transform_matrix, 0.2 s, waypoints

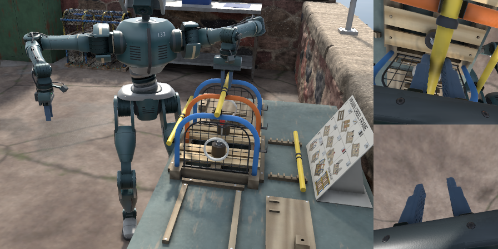R 263 -463 121, 2 0 -100, 100 -4 2, 34. L 427 290 284, 1 0 -100, -38 -92 0, 19. Base. Camera 1898 -184 826, -88 19 -43, 20 98 2
right matrix: 0.040 0.999 0.018 0.263 0.999 -0.040 -0.001 -0.463 0.000 0.018 -1.000 0.121; gripper: 0.034
left matrix: 0.924 -0.383 0.007 0.427 -0.383 -0.924 -0.001 0.290 0.007 -0.001 -1.000 0.284; gripper: 0.019
base: 0.000 0.000 0.000

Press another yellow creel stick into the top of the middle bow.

right matrix: 0.040 0.999 0.016 0.264 0.999 -0.040 -0.002 -0.462 -0.001 0.016 -1.000 0.121
left matrix: 0.923 -0.384 0.001 0.427 -0.384 -0.923 -0.005 0.290 0.003 0.004 -1.000 0.267; gripper: 0.000
